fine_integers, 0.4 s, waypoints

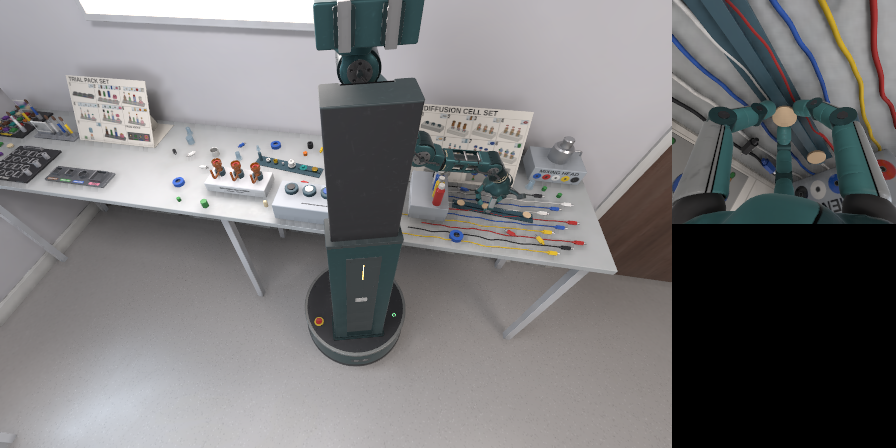R 75 -519 21, -1 0 -100, -15 99 0, 26, tips 0 -20 152, 18 11 152, -19 11 152. Base. Camera -715 103 986, 62 -2 -79, -8 -100 -3
7476,-51926,2086,2337,-31259,-55,2550,0,-1989,15179,1823,1053,15197,-1924,1111,15204,0,0,0

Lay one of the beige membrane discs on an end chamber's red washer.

7476,-51947,3561,2337,-31259,-52,1050,0,-1520,15000,1152,669,14963,-1290,749,14885,-23,0,3
